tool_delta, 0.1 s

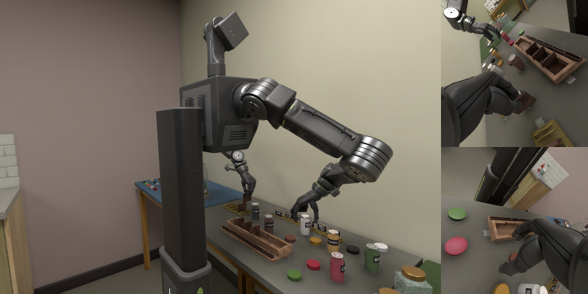R 312 389 882, 0 100 0, -97 0 23, 58, tips 13 4 105, 20 74 106, 5 75 105, -8 34 56, -18 33 50. L 127 390 1229, -2 100 7, -56 -7 83, 0, tips 13 -34 104, 18 -46 105, 6 -46 105, -8 -33 51, -15 -28 52. Base. Camera 1341, 0 11 99, 100 3 0

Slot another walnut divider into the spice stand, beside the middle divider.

R500499500t500500500i500500500m500500500r500500500l501500500 L534432479504498501500t505467480i498517491m498516491r500500500l501500500 B500500500
